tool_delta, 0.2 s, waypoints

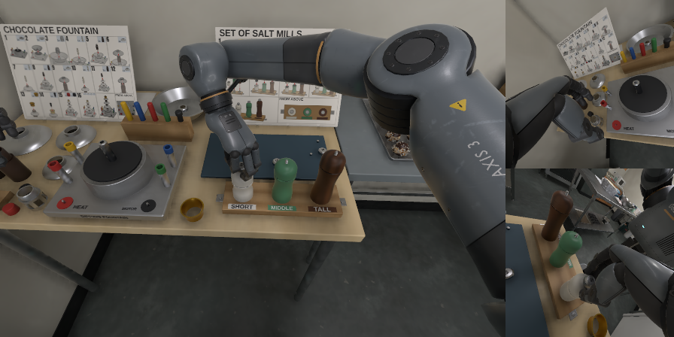R -25 402 364, -3 100 -1, 58 1 -81, 31, tips 17 23 123, 26 70 124, 6 71 125, -13 41 66. L -444 288 310, -1 100 0, 47 1 -88, 60, tips 16 -8 124, 27 -85 125, 6 -85 125, -13 -40 66. Base. Head 0 49. Camera 1394, 0 75 66, 100 0 0

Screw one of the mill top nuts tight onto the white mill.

R500498499499502447499t500500500i500500500m500500500r500500500 L500500500500500500501t500500500i500500500m500499500r500500500 B500500500 E498500
